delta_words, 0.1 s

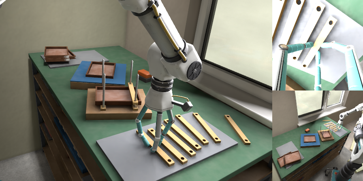R 91 470 576, 0 100 0, -85 0 -53, 22, tips 0 -19 199, 14 9 198, -13 9 198. Base. Camera 1290, 4 44 90, 100 -8 0

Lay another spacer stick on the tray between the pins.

R up 9 close 15t500509498i498494499m502494498 B500500500
